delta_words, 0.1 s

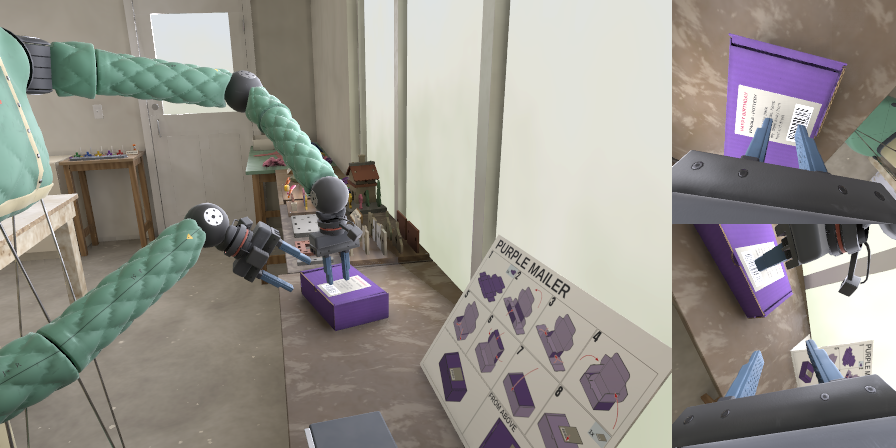R -99 391 944, 80 58 16, 57 -82 11, 60. L -13 470 1099, 6 100 3, -91 6 -40, 33. Base. Camera 560, -1 29 96, 100 4 0

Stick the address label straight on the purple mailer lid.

R up 1 tipaway 0 L left 11 up 37 away 14 tipaway 0 open 10 B500500500
